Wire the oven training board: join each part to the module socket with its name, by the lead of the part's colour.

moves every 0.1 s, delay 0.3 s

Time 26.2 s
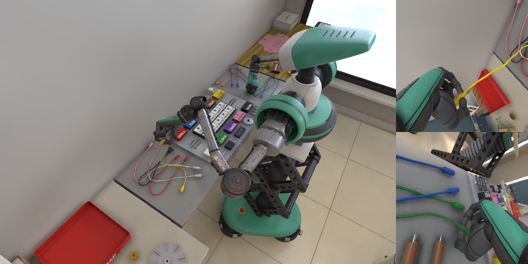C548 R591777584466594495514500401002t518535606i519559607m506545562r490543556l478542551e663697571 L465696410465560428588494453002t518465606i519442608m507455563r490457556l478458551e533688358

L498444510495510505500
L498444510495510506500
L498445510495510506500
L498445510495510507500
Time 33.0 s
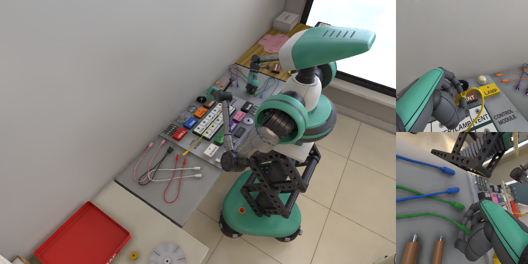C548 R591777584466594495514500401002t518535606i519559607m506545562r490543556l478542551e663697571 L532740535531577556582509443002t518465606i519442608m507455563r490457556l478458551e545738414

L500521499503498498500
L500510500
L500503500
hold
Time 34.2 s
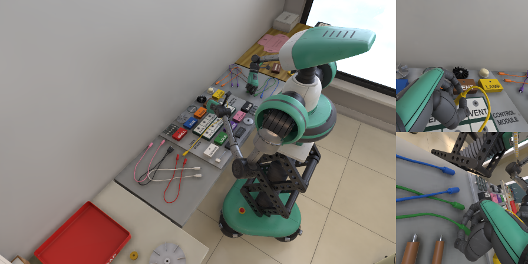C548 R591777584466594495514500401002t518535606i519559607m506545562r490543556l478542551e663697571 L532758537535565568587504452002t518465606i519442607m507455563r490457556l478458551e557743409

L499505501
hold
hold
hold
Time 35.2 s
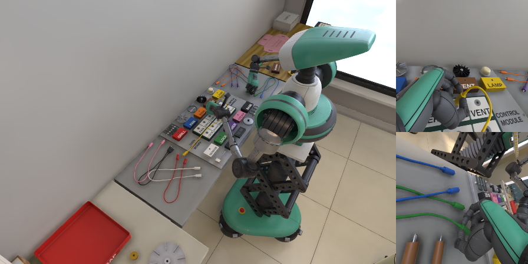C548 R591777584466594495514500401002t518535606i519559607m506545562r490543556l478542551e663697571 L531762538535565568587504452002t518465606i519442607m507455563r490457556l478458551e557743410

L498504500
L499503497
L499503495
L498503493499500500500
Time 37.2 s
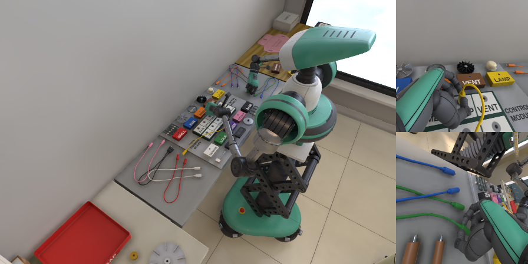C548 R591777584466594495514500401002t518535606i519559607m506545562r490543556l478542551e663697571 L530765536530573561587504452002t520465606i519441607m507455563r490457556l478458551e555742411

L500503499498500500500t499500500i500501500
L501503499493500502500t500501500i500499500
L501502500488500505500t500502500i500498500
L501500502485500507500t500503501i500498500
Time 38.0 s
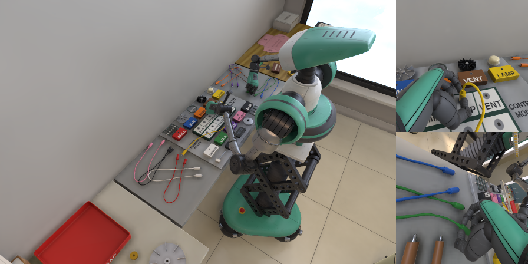C548 R591777584466594495514500401002t518535606i519559607m506545562r490543556l478542551e663697571 L530766535526583550587502451005t521468606i519439607m507455563r490457556l478458551e554742415

L500483501485500507500t498500500m500502507r500503504l500501503
L500487501488500505500m500500506r500501505l501503504
L500494501491500503500t499500500
L500499500495500502500m500499503r500499503l501501503
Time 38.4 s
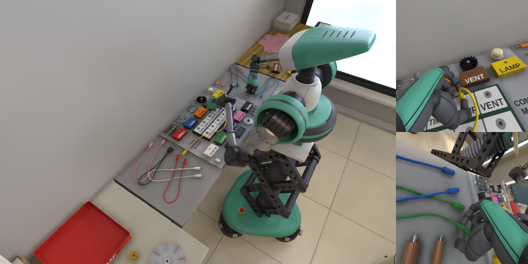C548 R591777584466594495514500401002t518535606i519559607m506545562r490543556l478542551e663697571 L530762535514595528588501452007t519469606i518438607m507457569r490459560l478459554e547738427

Lr500500502
L500500499l500500502
Lr500500501
Ll500500501
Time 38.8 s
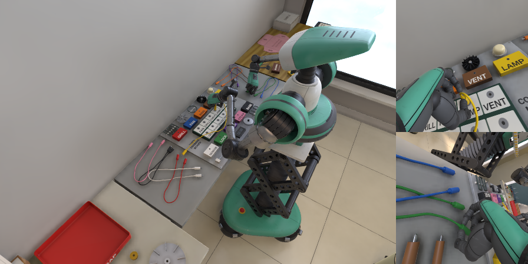C548 R591777584466594495514500401002t518535606i519559607m506545562r490543556l478542551e663697571 L530760535510598518588500452007t518469606i518437607m507457574r490459564l479461558e546736431

L500500501498500501500t500499500
L499500502494500503500t500496499i500504499m500500499r500500499l500499499
L499500503491500505500t500495500i500504500m499500500r500500501l500499500
L500501502489500506500i500504501r500500501l500500501
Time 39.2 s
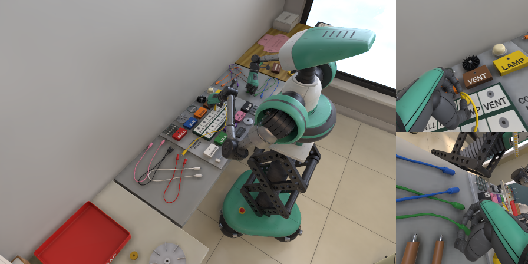C548 R591777584466594495514500401002t518535606i519559607m506545562r490543556l478542551e663697571 L530760535510598518588500452007t518469606i518437607m507456574r490459566l479461559e546736431

L501503501491500505500i500503501m500500501
L500505500t500503500i500501500
L500505498t500499499i501504498m500500499r500500499l500500499
L501504496t500494497i501507496m500500497r500500497l501500497
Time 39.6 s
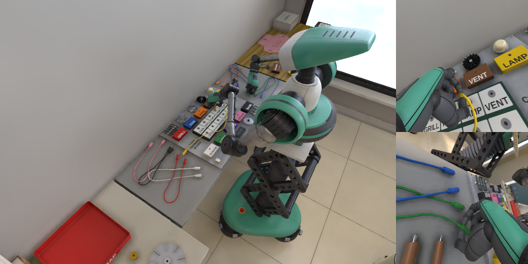C548 R591777584466594495514500401002t518535606i519559607m506545562r490543556l478542551e663697571 L530760535503600505588500452000t518464606i518441608m506457574r490459566l479461560e545734437

L502505496t501490496i502510495m500500497
L501506498m500500497r500500497l501499497
L501508499m500500497r500500497
L500510499t501493497i501507497m500500497l500500498
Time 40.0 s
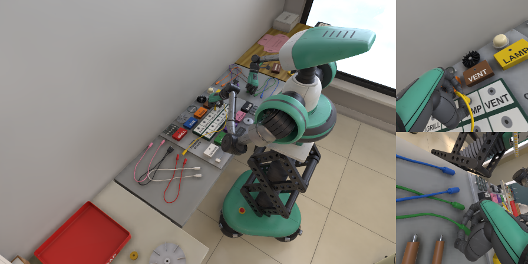C548 R591777584466594495514500401002t518535606i519559607m506545562r490543556l478542551e663697571 L530761535501600504588500452000t518463605i519444607m506457572r490459564l479461558e546734437

L500511499m500500497r499500497l500500498
Lt500494498m500500497l500500498
Li500506498m500500497r500500497l500499498
Lt500494498m500500497r500499497l500499498
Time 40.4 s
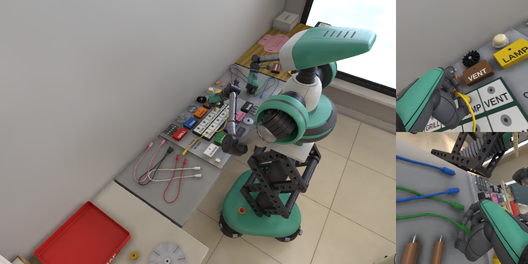C548 R591777584466594495514500401002t518535606i519559607m506545562r490543556l478542551e663697571 L530762535501600504588501452000t518463605i519444606m506457569r491459562l479460555e546734436

Lt501495498m500499498l500499498
R500498501i501495496 Li501505498
R502491505t500505498i501493495 L500503499t500499500i500501499m500500502r500500501l500500501
R505481509 L500500498t500504500i499493501m500503504r500502503l500501503
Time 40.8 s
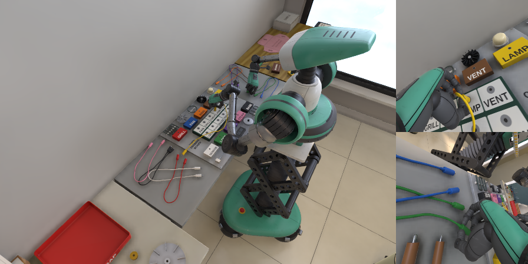C548 R591777584466594495514500401002t518535606i519559607m506545562r490543556l478542551e663697571 L530763535501600504588501452000t518463604i519444606m506456565r490459558l479459553e546734436

R507473510502502502500t500506498i501493496 L499498496t499510503i498487502m500500505r500501506l501502507
R507469508505505503500 L497496494t500505502i499495502m500500504
R505466505508508505500 L496489492t500506502i499495501m500499506r500500503
R503462503510510507500 L495482490t500503500m500500505r500500502l500500502
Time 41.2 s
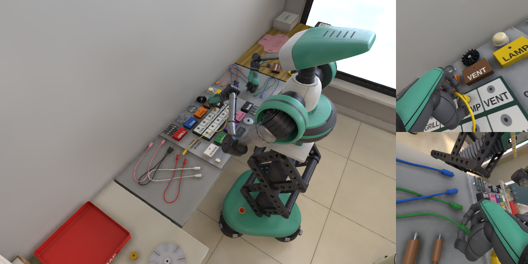C548 R592774586466594495514500401002t518535606i518559606m506545562r490543556l478542551e664695571 L530763534502600504588500452000t518464604i519443606m506457566r490460559l478459553e546735436

R502456502511511508500t501507498i502492496 L491473484499501500500r500500502
R503450502511511508500t501509497i502491495 L486467478497503499500r500500502e481491490
R502446503510509508500t501510496i502489494 L479466472492506498500e467481488
R502444504509508508500t501512494i502488492e524461481 L472472467488509496500e465477486
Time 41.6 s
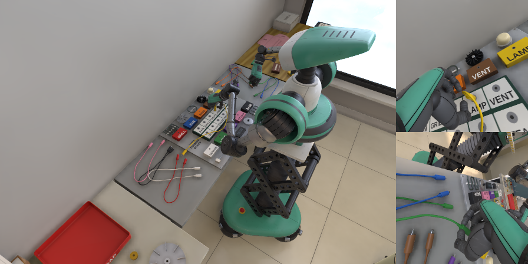C548 R594761589461591508504511401002t518535606i518559607m506545562r490543556l478542551e674682570 L528759531502600504588500452012t517472607i517433608m506457573r490460564l479461559e545734434

R502444504508507507500t500507497i502491495 L467485463486511496500
R502444504508507507500t500505498i502493496 L465497461486511497500
R503445503507506507500 L465507459488510498500
R502444504507506508500 L466510458490508499500
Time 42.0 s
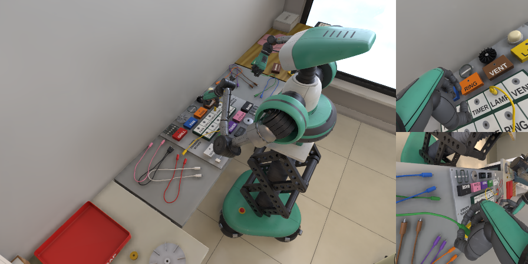C548 R595736591453583529487526404001t519536606i518559607m506545562r490543556l478542551e687661561 L519746519504600491583492444014t517473606i517432608m506457574r490460566l479461560e531727428

R502444504506506508500t500506497i501492495 L468512455493506500500
R502445504506506508500t500508496i501490494 L470511454495504501500
R503445504506506508500t500510495i501489493e513492481 L473511451496502502500
R503445504506506508500t501511494i502488492 L476510450498500503500
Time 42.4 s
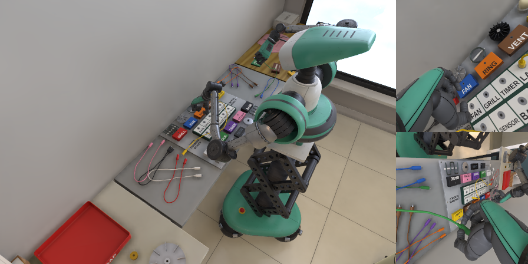C548 R596714593449575542475534409002t519536606i519559607m506545562r490543556l478542551e693651552 L505748502504597475575481436014t517473606i517432608m506457574r490460566l479461560e527724415

R503445505506506508500t501513494i503487492 L479510449500499504500
R502444504506506509500t501514493i502485490 L481510449501498505500
R502445504506506509500t501509496i498489493 L485515449503496506500
R502445504506505509500t501504499i500493496 L488522453504494507500
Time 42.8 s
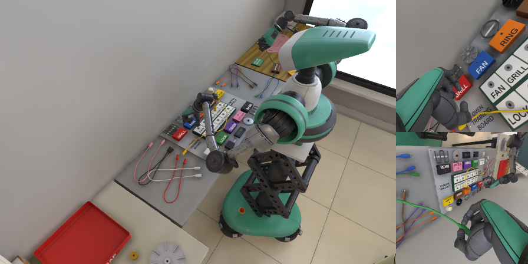C548 R596691595445565553464538415001t518536606i522559607m506545562r490543556l478542551e698648545 L493753482501596472574481435014t517473606i517432608m506457574r490460566l479461560e527721395

R503445505505505509500t501505498i502492495 L494528463506493509500
R503445505505506510500t500505498i501493496 L498531476506492509500
R502446505504506511500t500507497i501492495e502500497 L501527488505494506500
R502445505504506511500t500509496i502490494e500500500 L500520495502497503500
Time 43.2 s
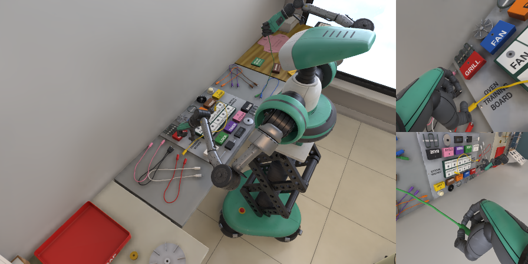C548 R597668597443553562453540422002t519535606i518559607m506545562r490543556l478542551e700646540 L487760463494597476579490439014t517473606i517432608m506457574r490460566l479461560e533715375

R502445505504506511500t500511495i502489493e498497500 L500510499
R502446505504506511500t501512494i503488492 L500504500500499501500
R502446504504506512500t501514493i503486491
R502445504504506513500t501514492
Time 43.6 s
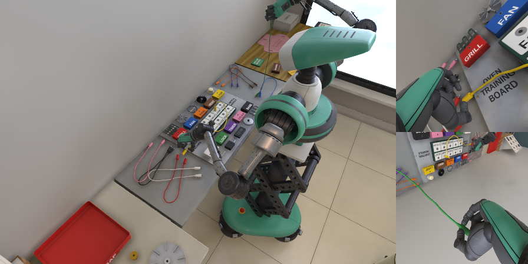C548 R598649599442543569442538428001t519535606i518559607m506545562r490543556l478542551e701646540 L486769458488597481583500445014t517473606i517432608m506457574r490460566l479461560e537716371

R502446504504507514500i499485490
R501448504504509516500t501514493
R501455503503510517500
R501463502503510518500
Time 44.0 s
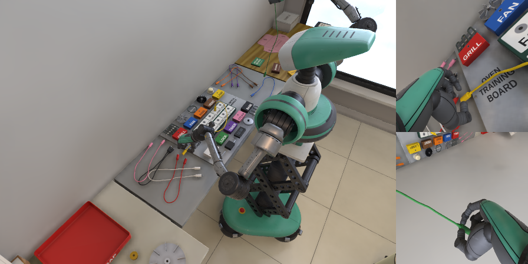C548 R599626602442529576431531435001t518536606i520559607m506545562r490543556l478542551e699643539 L486770458487597481584500445014t517473606i517432608m506457574r490460566l479461560e537716371

R500473502503510517500
R500481501503509517500
R500490500502508514500
R500498499500506511500
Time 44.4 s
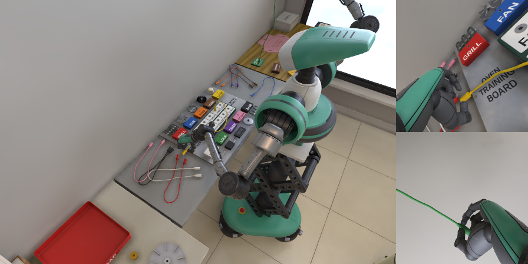C548 R599605604449511585416514448000t518537606i520559607m506545562r490543556l478542551e700639535 L486770458487597481584500445014t517473606i517432608m506457574r490460566l479461560e537716371

R499509500496503507500
R499519501491501505500t501509496i501488492
R499527502485500504500t500504499i500492495
R500530503482499505500
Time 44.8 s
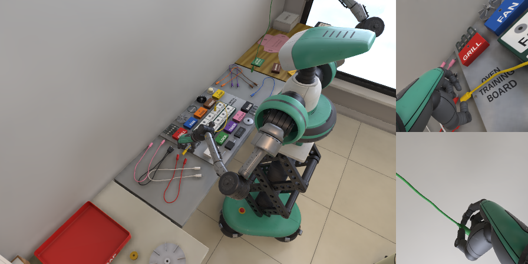C548 R600602604457502590410501457000t518537606i520559607m506545562r490543556l478542551e702638530 L486770458487597481584500445014t517473606i517432608m506457574r490460566l479461560e537716371

R500533503480499506500
R499535503480498506500t500506497
R499537503480498505500i501493496
R499538504480498505500
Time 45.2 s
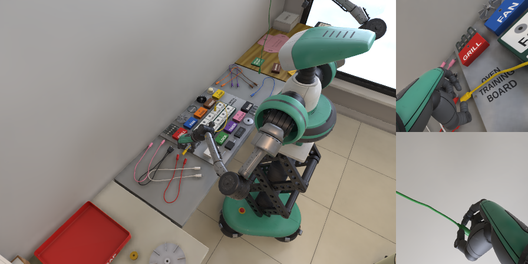C548 R599613605456517588410484459002t518535607i518559607m506545562r490543556l478542551e704641528 L486770458487597481584500445014t517473606i517432608m506457574r490460566l479461560e537716371

R500539505480498505500
R500537505481498505500
R500524503488499503500
R500509501t501507497i502492495
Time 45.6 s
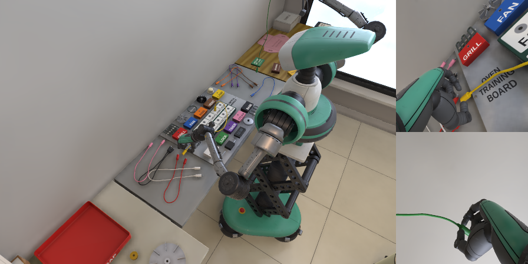C548 R599629606452537580413465464002t518535607i518559607m506545562r490543556l478542551e705645529 L486770458487597481584500445014t517473606i517432608m506457574r490460566l479461560e537716371

Ri501493496
R500499499500500500500
Rt500507497
R500500500
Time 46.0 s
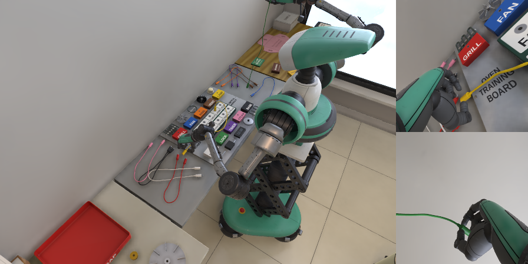C548 R599638607449545573416457468002t518535607i518559607m506545562r490543556l478542551e706647530 L486770458487597481584500445014t517473606i517432608m506457574r490460566l479461560e537716371

R500506501496499501500
R500520503489498503500
R499530505483497505500
R499533507481497505500e501518513
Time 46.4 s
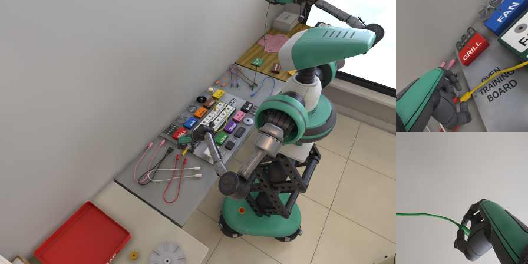C548 R599638606449545573416457468002t519535607i518559607m506545562r490543556l478542551e706647530 L486770458487597481584500445014t517473606i517432608m506457574r490460566l479461560e537716371

R499529508480496505500
R499524507480496505500
R499518506480495505500
R499511507481495505500
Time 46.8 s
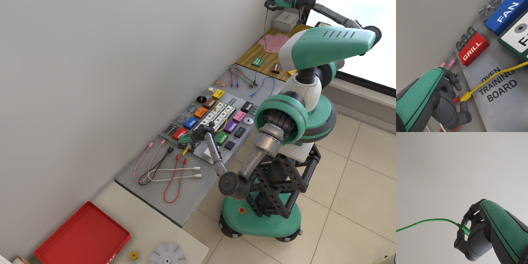C548 R598650608443557559420445476002t518535607i518559607m506545562r490543556l478542551e707654535 L486770458487597481584500445014t517473606i517432608m506457574r490460566l479461560e537716371

R499508507481495505500
R498509505481495504500
R496510503481495504500
R494512501481494505500
